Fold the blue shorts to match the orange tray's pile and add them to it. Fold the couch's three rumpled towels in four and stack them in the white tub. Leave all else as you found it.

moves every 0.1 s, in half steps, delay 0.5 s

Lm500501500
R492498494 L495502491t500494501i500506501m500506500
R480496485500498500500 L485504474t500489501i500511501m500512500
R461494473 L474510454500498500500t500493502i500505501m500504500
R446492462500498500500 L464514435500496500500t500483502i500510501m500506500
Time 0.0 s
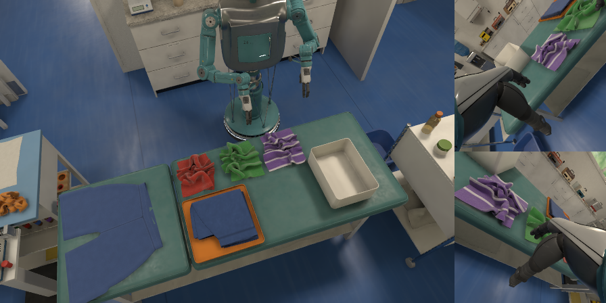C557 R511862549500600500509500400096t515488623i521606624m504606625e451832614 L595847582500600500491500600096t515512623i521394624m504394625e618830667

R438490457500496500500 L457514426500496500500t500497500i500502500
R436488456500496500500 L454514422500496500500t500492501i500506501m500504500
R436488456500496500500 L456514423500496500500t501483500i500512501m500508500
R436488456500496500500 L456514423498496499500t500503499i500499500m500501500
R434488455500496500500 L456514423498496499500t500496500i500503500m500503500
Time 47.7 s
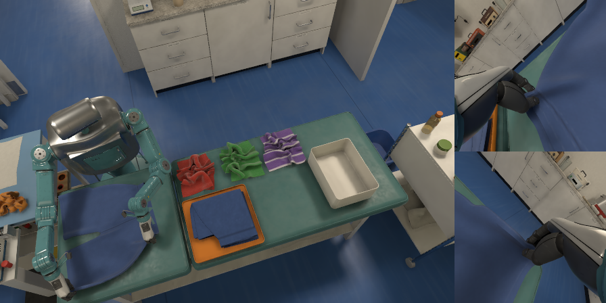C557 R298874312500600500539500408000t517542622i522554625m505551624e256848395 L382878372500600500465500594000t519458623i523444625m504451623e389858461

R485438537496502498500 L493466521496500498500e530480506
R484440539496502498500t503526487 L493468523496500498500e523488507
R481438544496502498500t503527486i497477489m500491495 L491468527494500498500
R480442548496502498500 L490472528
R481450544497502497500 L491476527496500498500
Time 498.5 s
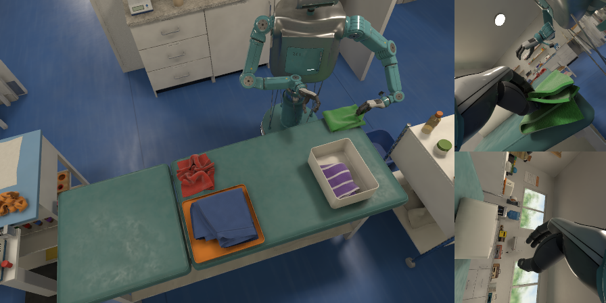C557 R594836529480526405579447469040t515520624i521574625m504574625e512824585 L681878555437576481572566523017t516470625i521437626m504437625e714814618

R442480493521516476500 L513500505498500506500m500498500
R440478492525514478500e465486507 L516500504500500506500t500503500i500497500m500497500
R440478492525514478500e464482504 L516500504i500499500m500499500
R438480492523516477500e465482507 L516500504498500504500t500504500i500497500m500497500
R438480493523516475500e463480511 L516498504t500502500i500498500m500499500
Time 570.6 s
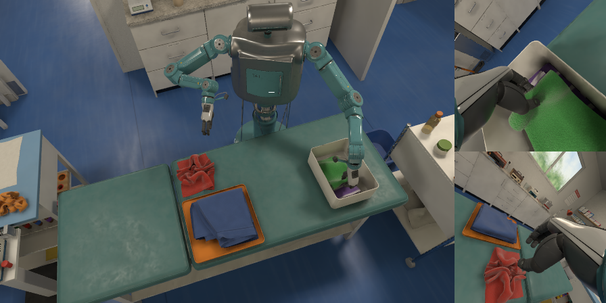C557 R459818491494595471479470407040t515520624i521574625m504575625e412796575 L630866434491594532474467591004t518462623i524444625m505442625e637802512

L502514490488500497500
L501510492488500497500
L502508494490500498500
L503504497492500499500
hold
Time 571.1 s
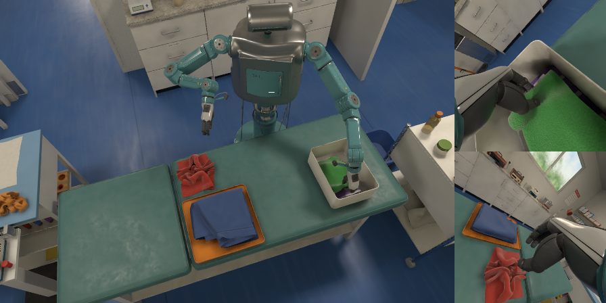C557 R459818491494595471479470407040t515520624i521574625m504575625e412796575 L631871430493597525473474593004t518462623i524443625m505442625e635804512

hold
hold
hold
L501502498t501474488i496519492m500509496
Lt499485495i496510496m499504498
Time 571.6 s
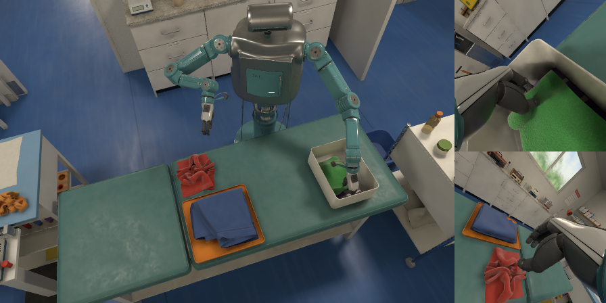C557 R459818491494595471479470407040t515520624i521574625m504575625e412796575 L632873428495598517473482595004t518462623i524443625m505442625e636806514

L498500499498500499500t497501500i497499499m499497500
L497498501t496504501i496497500m499498500
L498498504496500498500t497509501i497493499m500494500
L500498504496500498500t497506500i497497499m500497500
Lt498509500i498493499m500493500
L499500502496500498500t499503500i500498500m500498500
L498500504494500498500t501504500i501496500m500496500
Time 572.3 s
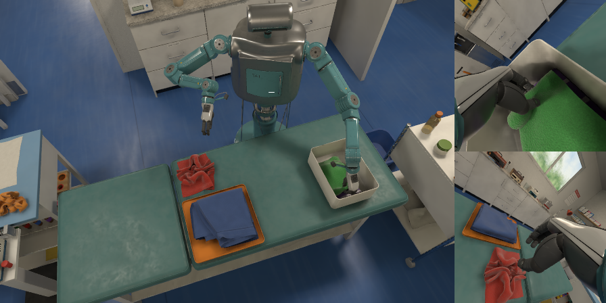C557 R459818491494595471479470407040t515520624i521574625m504575625e412796575 L632873428495599516473483595009t517464624i523440626m504440625e636806514

L498498504490500498500
L499496502488500497500t501503500i501496500m500496500
L499496502490500498500i500498500
L499498502492500499500t500504500i500496500m500496500
L499498502492500499500t500503500i500498500m500498500
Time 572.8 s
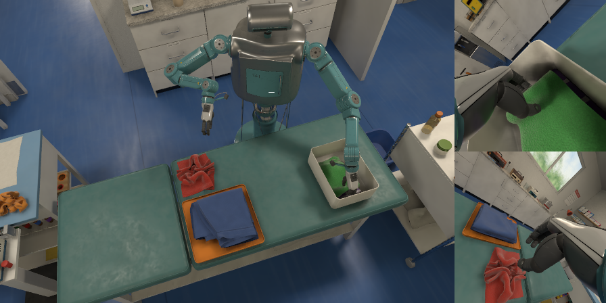C557 R459818491494595471479470407040t515520624i521574625m504575625e412796575 L632873429497599513472487595025t514474624i520433625m504433625e638807517

L499498502493500497500t500504500i500496500m500497500
L499496502493500497500
L499496502488500497500t500503500i500497500m500497500
L499496502484500496500
L499496502483500495500t500503500i500498500m500497500
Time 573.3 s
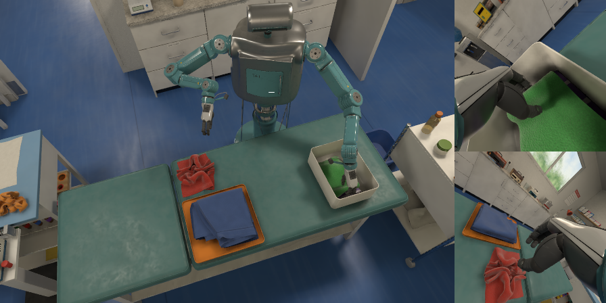C557 R459818491494595471479470407040t515520624i521574625m504575625e412796575 L632872429499600504472496596034t515478624i521429625m504428625e641808521

L501496503483500495500i500498500e516502520
L500496504483500495500t500503500i500497500m500497500
L498496504483500495500
L499496502484500496500
L499496502486500496500t500502500i500499500
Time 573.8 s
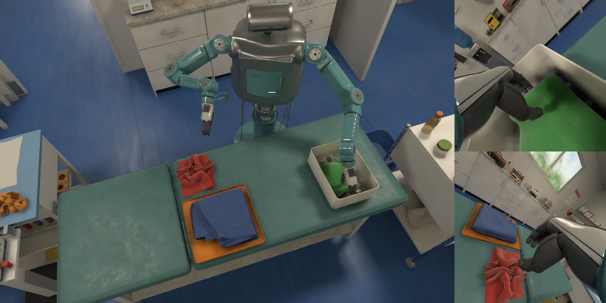C557 R459818491494595471479470407040t515520624i521574625m504575625e412796575 L632871429502600494472507596042t515482624i521425625m504425625e644809525

L499494502486500496500
L500492500487500495500i500499500m500499500
L500492500487500495500
L500492500486500496500
L499492502486500496500
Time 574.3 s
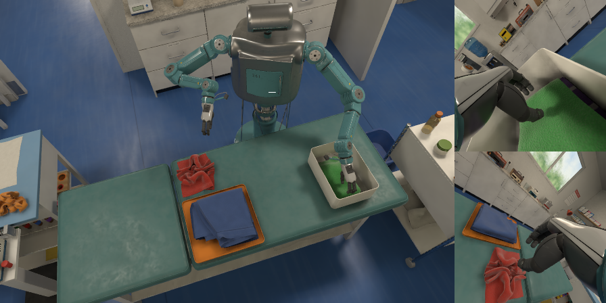C557 R459818491494595471479470407040t515520624i521574625m504575625e412796575 L632869429506597479473522594048t515485624i521422625m504421626e647811530

L498490504488500497500
L498488504
L498488504498500499500
L498486504
L498486504
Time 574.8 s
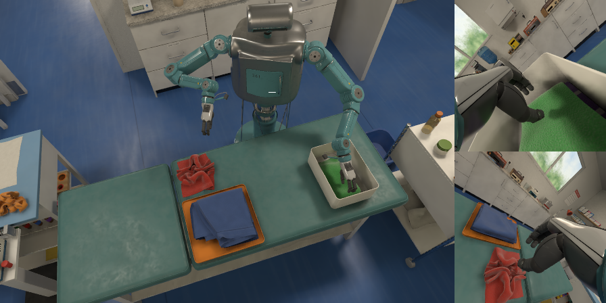C557 R459818491494595471479470407040t515520624i521574625m504575625e412796575 L632867429510594467474535590050t515486624i521421625m504421626e647813534

L500486504
L500488504
L498492504
hold
hold
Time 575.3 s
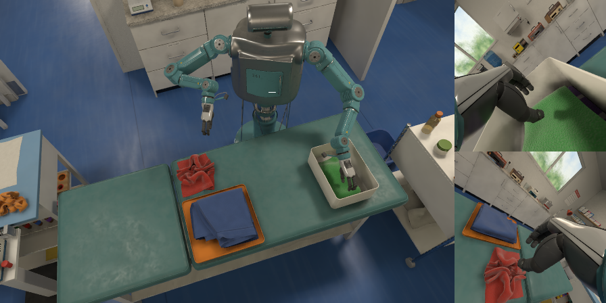C557 R459818491494595471479470407040t515520624i521574625m504575625e412796575 L631864430511592463474539588050t515486624i521421625m504421626e648813535

hold
L504506506504502502500t500495500i500505500m501505500
L510512513507502503500
L513518521510500502500t500495500m500505500
L515522526510500502500t500496500i500504500m500505500
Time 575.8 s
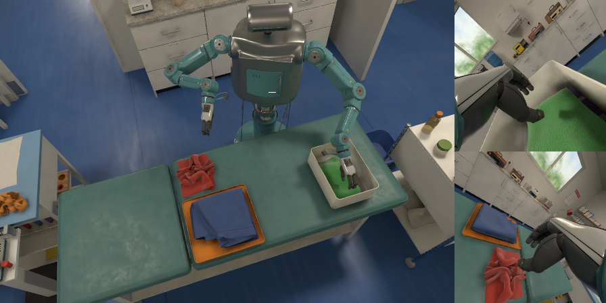C557 R459818491494595471479470407040t515520624i521574625m504575625e412796575 L631862431511592463474539589050t515486624i521421625m504421626e649812536

L515524526509500504500t500496500i500504500m500505500
L516524524509500504500t500494500i500506500m500505500
L512522518510500502500t500496500i500504500m500505500
L507522514510500502500t500494500i500506500m500505500
L504518506509500504500m500506500
L503516503510500502500t500493500i500506500m500506500
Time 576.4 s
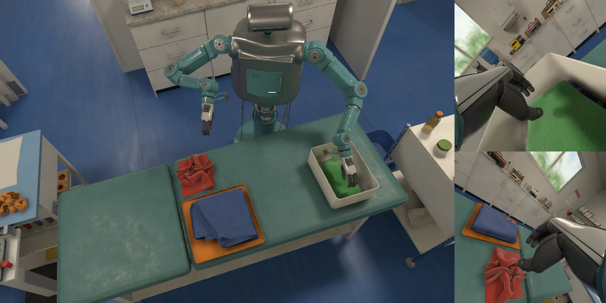C557 R459818491494595471479470407040t515520624i521574625m504575625e412796575 L634866436509595470474532591038t515480624i521427625m504427626e653810538

L502516501510500502500t500495500m500506500e499492487
L500514500510500502500t500495500i500504500m500506500
L500514500509500504500t500495500i500504500m500506500
L498514499507500503500t500495500i500504501m500506500
L500514500t500494499i500504500m500506499
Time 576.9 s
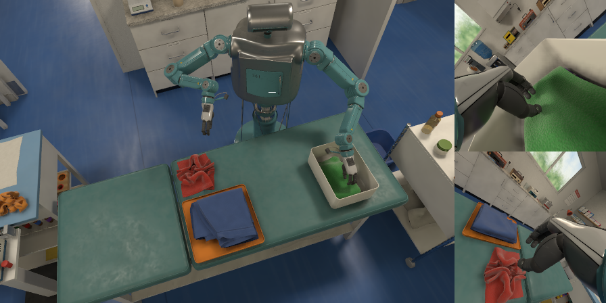C557 R459818491494595471479470407040t515520624i521574625m504575625e412796575 L636872439506597478473523594023t515473625i521435625m504436626e653809538

L500512500502500501500t500494500i500505500m500506500
L501510498t500494500i500506500m500506500
L502508496t500495500i500506500m500505500
L502506494t500493499i500507499m500505499
L502504490t500492499i500507498
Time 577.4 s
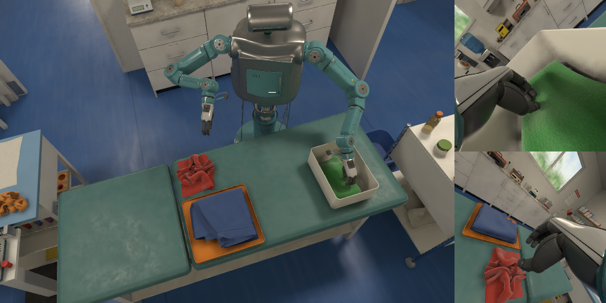C557 R459818492494595471479470407040t515520624i521574625m504575625e412796575 L636875440504599485473515595008t515466625i521441626m504445626e652808535

L504504484
L505504483t500493499i500504499
L506502481t501491497i499504499m500502499
L507502479t502479491i498512495m501507497
L507504479t504468484i497520490m501510494
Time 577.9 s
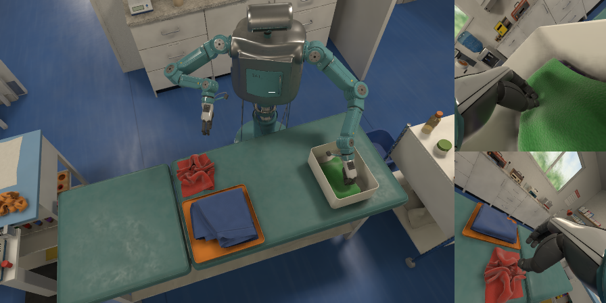C557 R459818492494595471479470407040t515520624i521574625m504575625e412796575 L636877439504599486473515595000t515460625i521449626m504452625e651809534

L505502478t504467483i497521489m501511494
L505502478
L506500481
L504502484
L504500486
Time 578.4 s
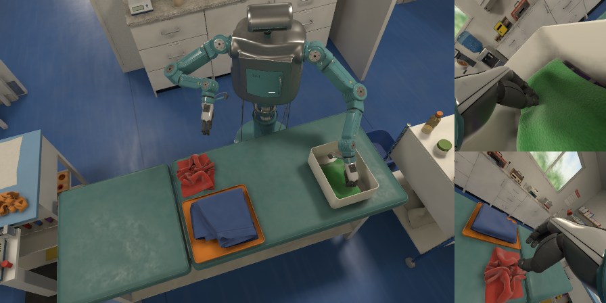C557 R459818492494595471479470407040t515520624i521574625m504575625e412796575 L638877434504599486473514595000t514457625i521450625m505454625e648809531

hold
L502500496
hold
hold
hold
